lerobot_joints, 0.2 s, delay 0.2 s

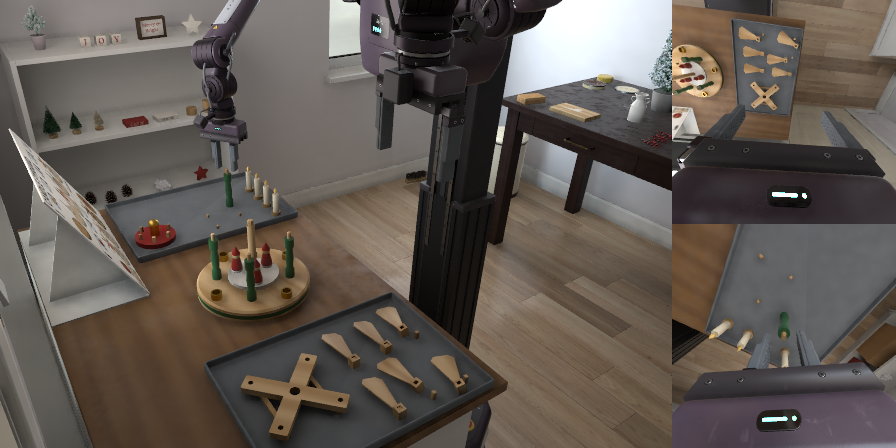R joints 82 79 -118 108 -56 -12 -100, 345 -384 126, 0 0 -100, 59 -81 0, 36. L joints -8 133 7 110 -69 38 124, 413 397 455, 0 0 -100, 0 100 0, 110. Torso joints 909. Base. Camera 884 911 747, -49 -71 -50, -83 56 2
{"right_j1.pos": 82.2, "right_j2.pos": 78.8, "right_j3.pos": -118.3, "right_j4.pos": 108.4, "right_j5.pos": -55.8, "right_j6.pos": -12.0, "right_j7.pos": -99.6, "right_grip.pos": 32, "left_j1.pos": -8.1, "left_j2.pos": 133.3, "left_j3.pos": 7.2, "left_j4.pos": 110.5, "left_j5.pos": -68.7, "left_j6.pos": 38.2, "left_j7.pos": 123.9, "left_grip.pos": 100, "t1.pos": 908.8, "forward.pos": 0.0, "left.pos": 0.0, "turn_left.pos": 0.0}

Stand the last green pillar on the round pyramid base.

{"right_j1.pos": 80.6, "right_j2.pos": 74.6, "right_j3.pos": -123.3, "right_j4.pos": 104.4, "right_j5.pos": -48.9, "right_j6.pos": -12.2, "right_j7.pos": -99.9, "right_grip.pos": 32, "left_j1.pos": -8.0, "left_j2.pos": 133.3, "left_j3.pos": 7.1, "left_j4.pos": 110.5, "left_j5.pos": -68.7, "left_j6.pos": 38.2, "left_j7.pos": 124.0, "left_grip.pos": 100, "t1.pos": 909.1, "forward.pos": 0.1, "left.pos": 0.0, "turn_left.pos": 0.0}
